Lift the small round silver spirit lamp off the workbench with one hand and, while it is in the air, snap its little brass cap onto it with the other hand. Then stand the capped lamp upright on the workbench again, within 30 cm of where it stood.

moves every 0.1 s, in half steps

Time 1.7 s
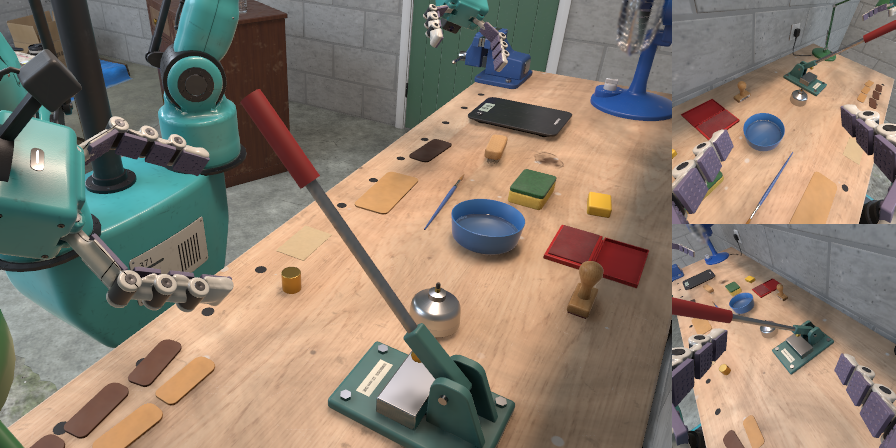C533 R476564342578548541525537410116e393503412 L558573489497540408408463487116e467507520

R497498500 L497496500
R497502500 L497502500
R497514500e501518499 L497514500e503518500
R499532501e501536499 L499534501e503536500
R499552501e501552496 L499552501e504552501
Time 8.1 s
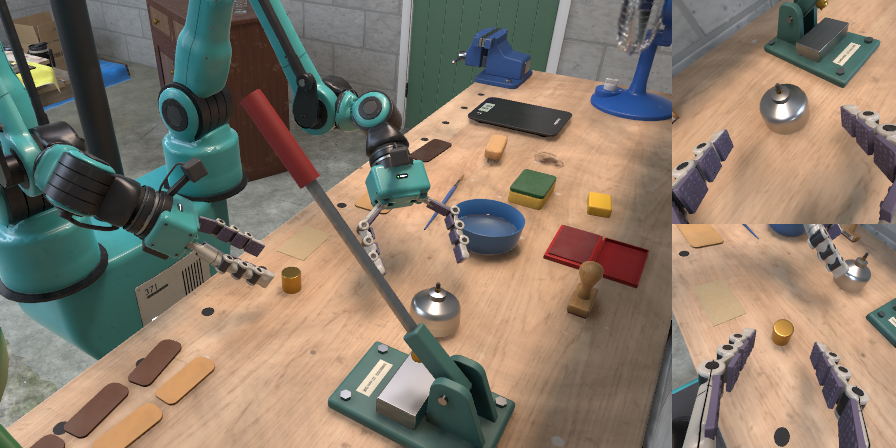C533 R472626414576561521527500404066e374516445 L532627410523559422404500472116e459520495

R565552512 L521550430
R554544515 L516542442499500499500
R538530513 L509530458
R524520510 L506518472
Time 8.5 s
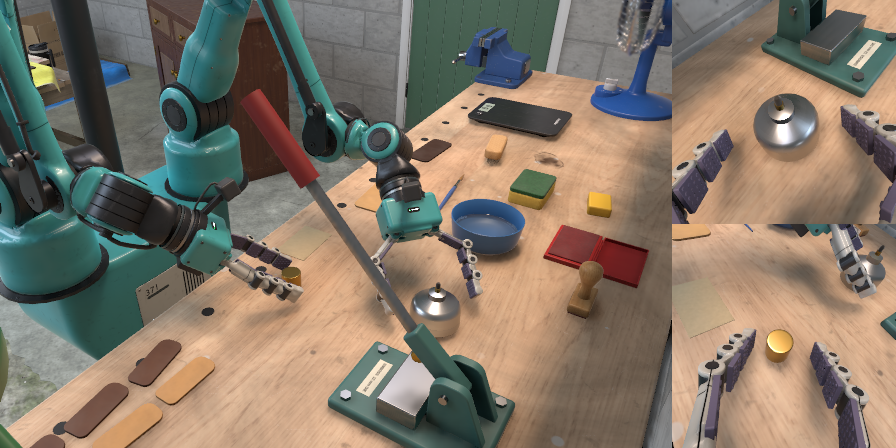C533 R482634416576561521527500404066e394516429 L536635399523558422404500472116e468525486

hold
L500502494
R501498501
hold
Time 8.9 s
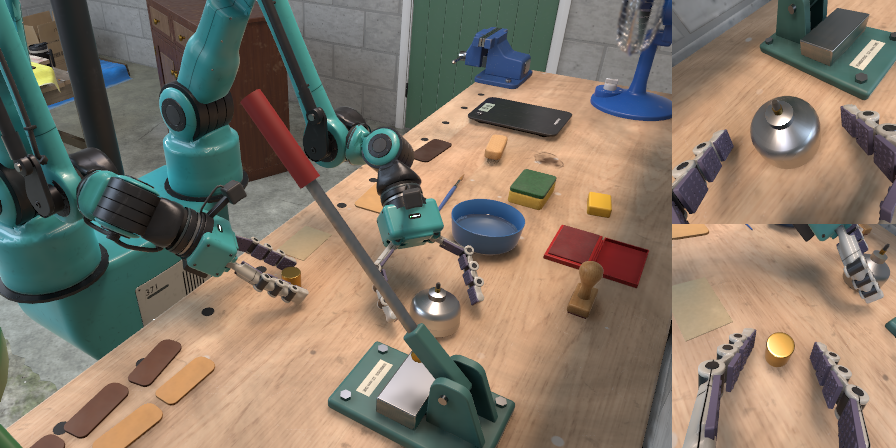C533 R483635416576561521527500404066e398516427 L536636397523558422404500472116e469526484

hold
R499498501500498500460 L500498500500500500460
R499498501500498500460 L500498500500500500460
R499498501500500500460 L499496501500500500460
L499496501500500500460
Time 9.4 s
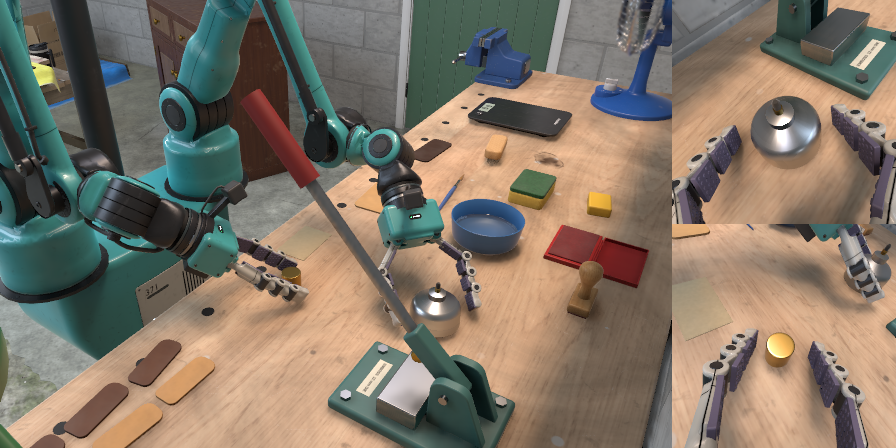C533 R483636416576561522528500404052e399516426 L536636397523558422404500472091e470526484

R499496501500500500460 L499496501500500500460
R499496501500500500471 L499496501500500500460
L499498501500500500490
L499498501500500500490
L499498501500500500490
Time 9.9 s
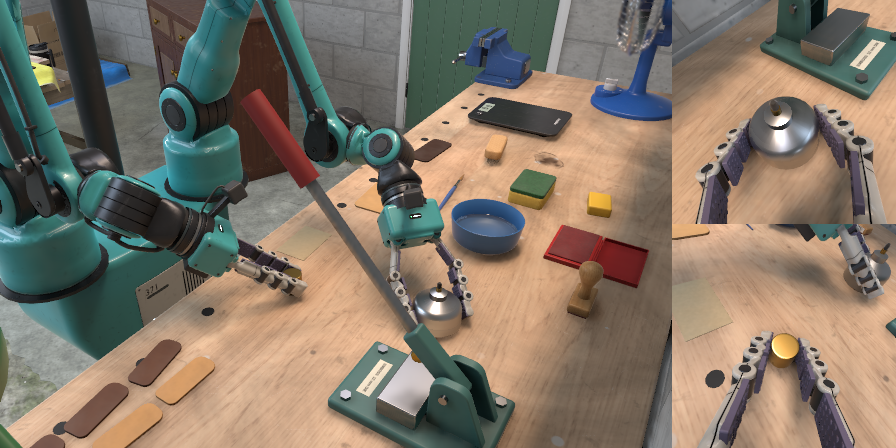C533 R483635416576561522527500404028e398516426 L536636397523558422404500472069e469526484

hold
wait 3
R499476501 L493480507
R500452503 L484462512500502500500
R503418506 L467436526500508500500
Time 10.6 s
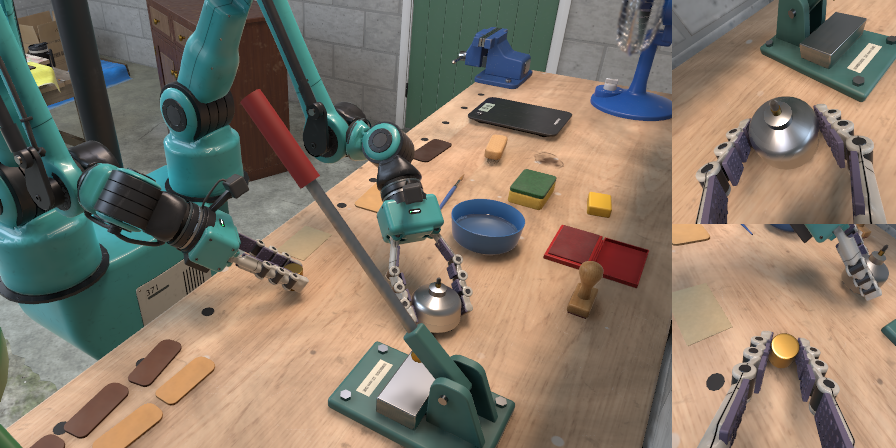C533 R484632416575562522528501404028e393515430 L535633398522559422404500472069e468525486

R506392509499502499500 L450424540499514499500
R511376509 L434426556499520499500
R518368510500504497500 L420440567499526499500
R529368513 L411456575500530500500
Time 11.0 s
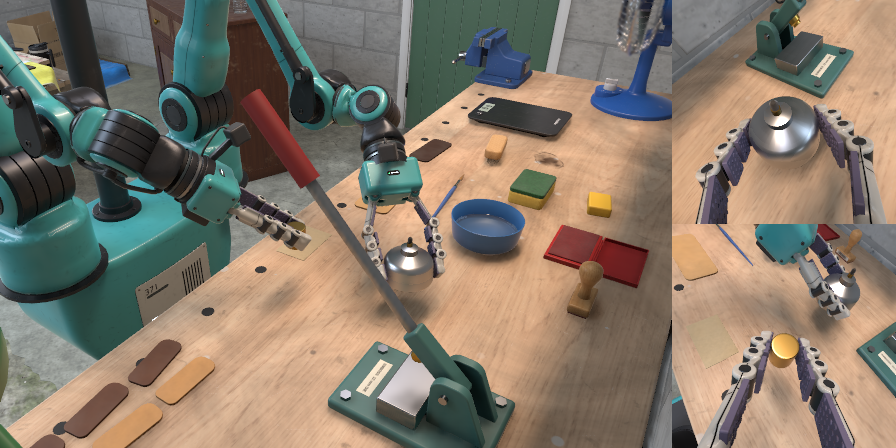C533 R486613417575563521527500404028e366518447 L524623407514559420401501483069e456519496

R541374519 L407466576500532500500
R560394528501504496500 L408474575500530500500
R573418535 L414478569499528501500
R574450534 L430482557499524501500
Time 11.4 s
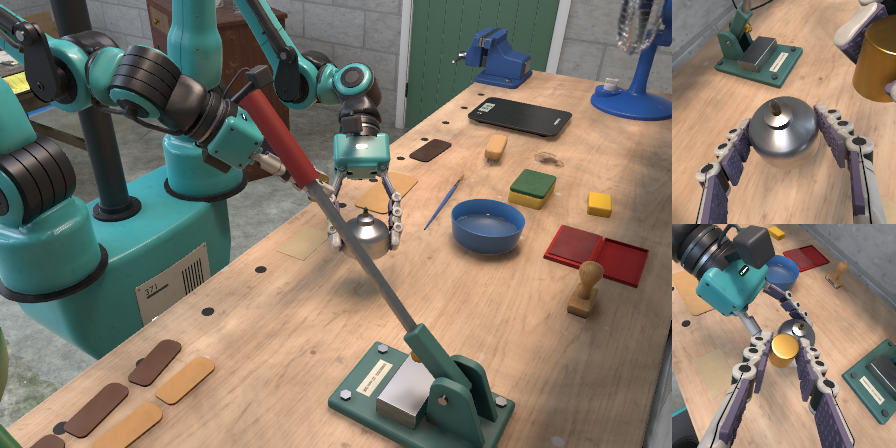C533 R495597421576562520525500403028e356521448 L510619419501558419400501499069e445516504

R562474529 L447486543499518501500
R544488519 L466490528500512500500
R527494513 L477494517
hold
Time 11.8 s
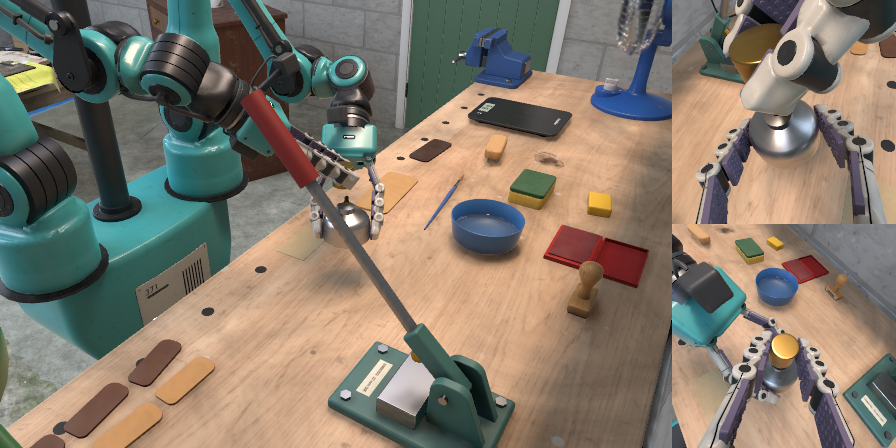C533 R503595425576562520525500403028e360519444 L504618424495558419400501506069e439515507

hold
hold
hold
R499508499
R499520499
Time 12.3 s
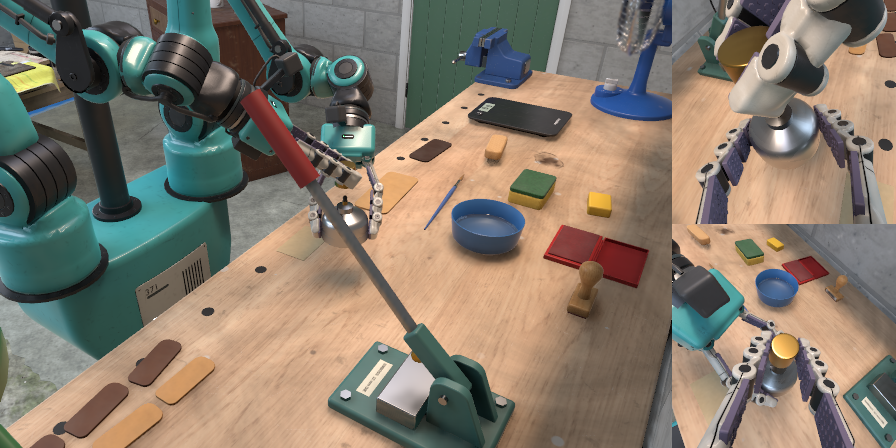C533 R503595425576561520525500403028e361518443 L504618424495558419400501506069e439515507

R499530499
R500534500
R499530501
R499524501
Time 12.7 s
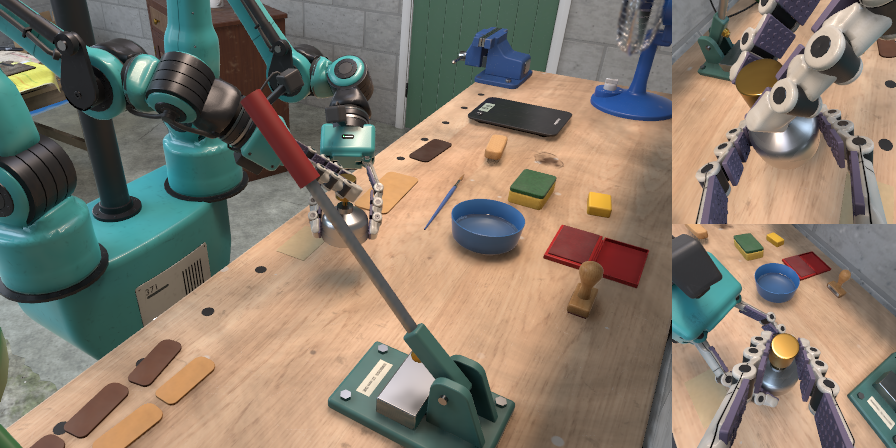C533 R503600425577561520525500403028e365517442 L504618424495558419400501506069e439515507

R497520500
R497516500
hold
hold
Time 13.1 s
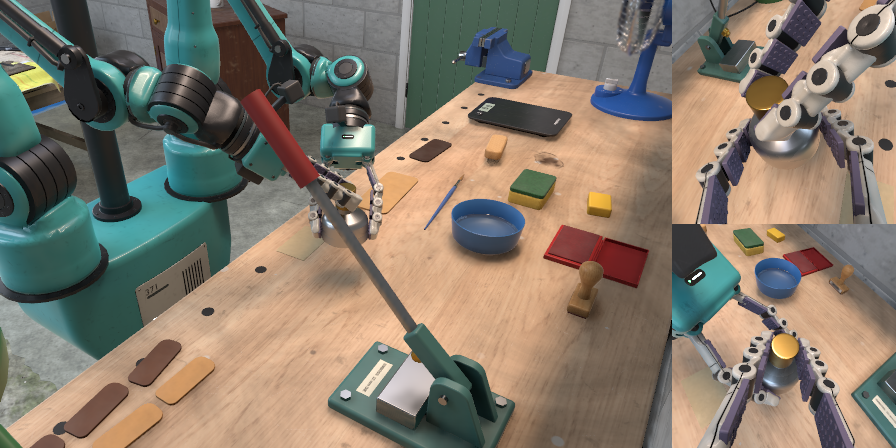C533 R503604424577561520525500403028e367517441 L504618424495558419400501506069e439515507

hold
R499498501
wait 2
R499502501
R499508501
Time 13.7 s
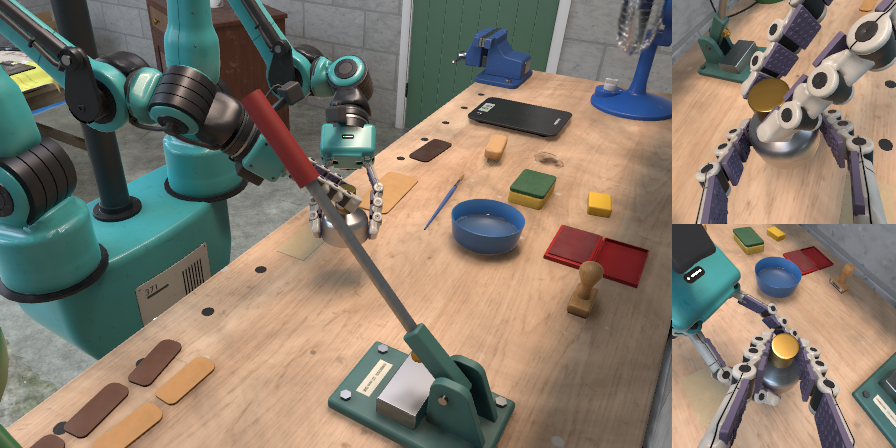C533 R503604425576561520525500403028e368517441 L504618424495558419400501506069e439515507

R499512501
R499512501
hold
hold
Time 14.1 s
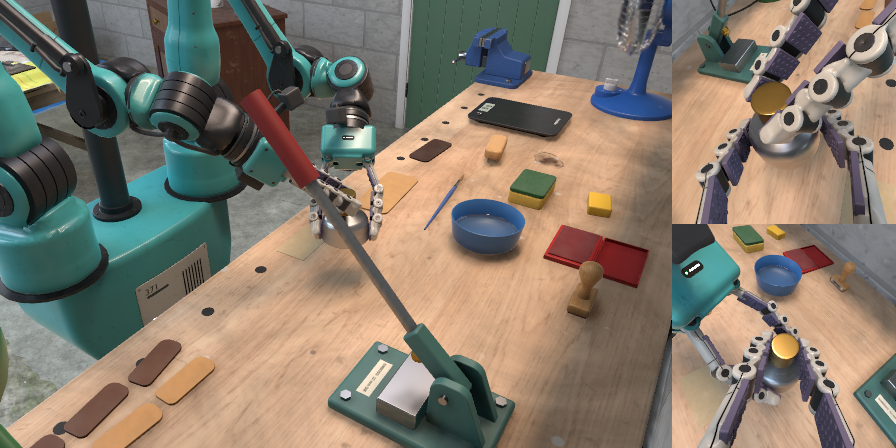C533 R503606424577561520525500403028e369516441 L504618424495559419400500506069e440515507

hold
R499498501
R499496501
R499494501
R499494501
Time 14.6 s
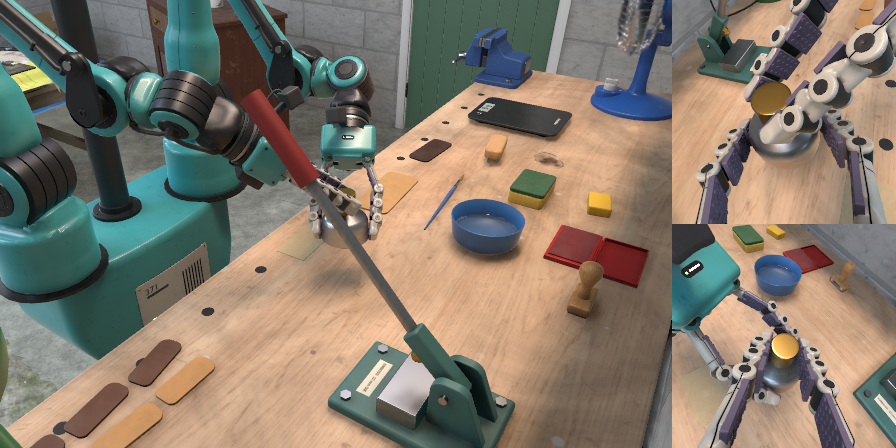C533 R503605424577561520525500403028e369516441 L504618424495558419400500506069e439515507

R499494501
hold
hold
hold
R499496501500500500534
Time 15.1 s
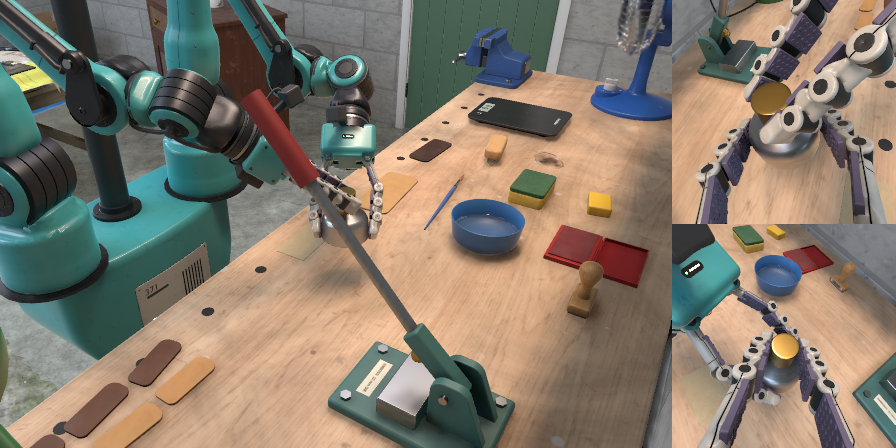C533 R503605424576561520525500403028e368517441 L504617424495558419400500506069e439515507

hold
hold
hold
hold
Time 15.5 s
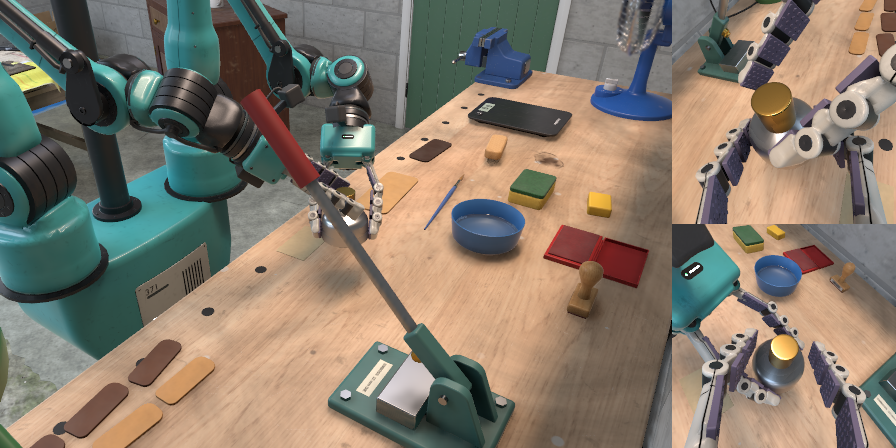C533 R503605425576562520525500403062e368517441 L504618424495558419400501506069e439515507

hold
R490492498
R476480495
R456466489 L507498493500498500500
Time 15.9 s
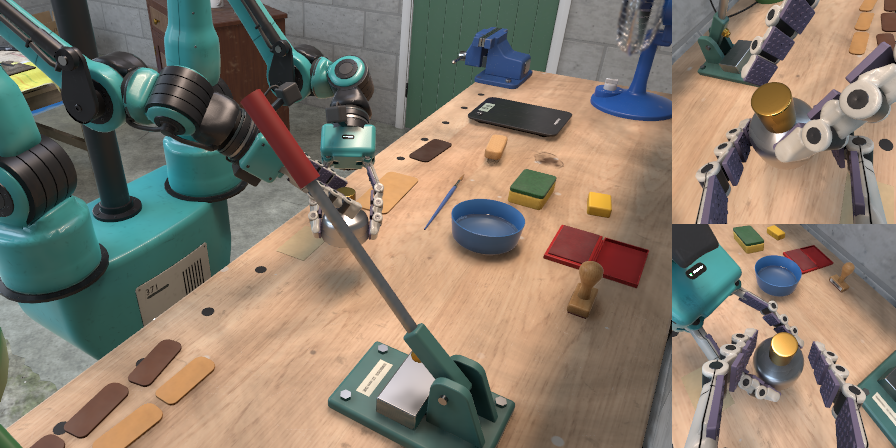C533 R502604424576562520525500403062e367517442 L504618424495558419400500506069e439515507

R438452482 L524502479500492500500
R424446473 L549510458500484500500
R419444465 L573516438500474500500
R421448459 L590522424500468500500
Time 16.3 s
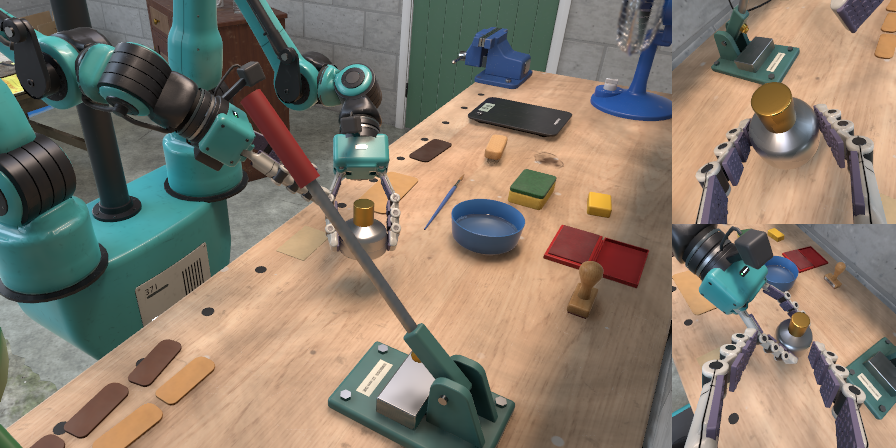C533 R490595419576562520525500403062e353522450 L512620417502558419400500497069e445516504

R430456459 L600526417500464500500
R443466467 L602534415500464500500
R459476475 L599542418499464499500
R475484485 L583552431500472497500
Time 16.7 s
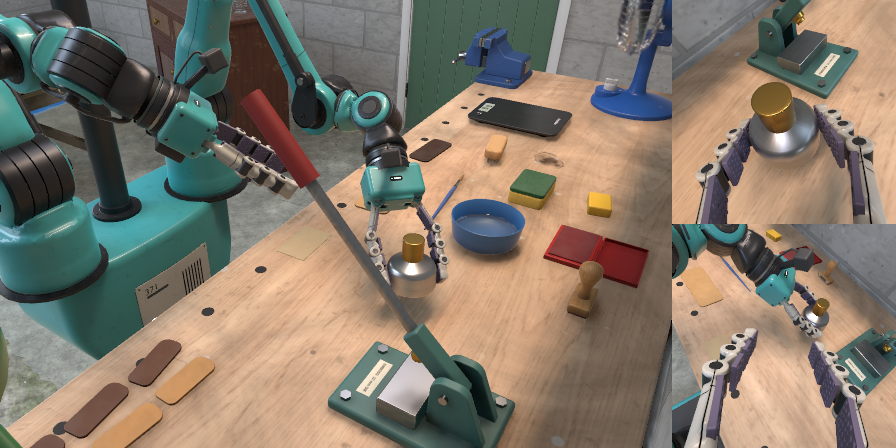C533 R481590414576562520525500403062e348527461 L529626403518558421403500478069e458520494

L560558450500482497500
L536554471
L519542485
L507526493
